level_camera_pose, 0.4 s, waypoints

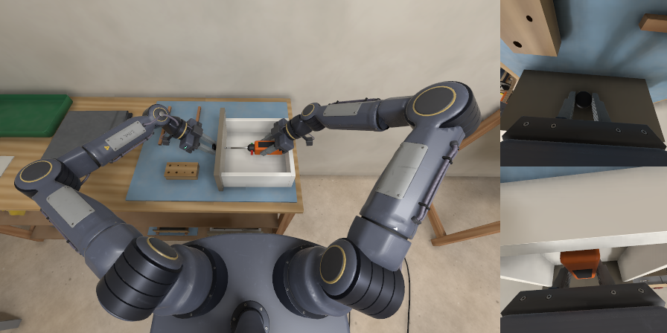R 52 661 466, -68 74 1, -1 1 -100, 42. L -141 664 468, 69 72 -2, 2 0 100, 30. Base. Head 0 60. Camera 746, 0 87 50, 100 0 0
R513665367432574501499501400042 L465666367569572498502500600030 B500500500 E500500

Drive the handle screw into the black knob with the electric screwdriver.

R511665366431573500500500400032 L467666367570571498503500600000
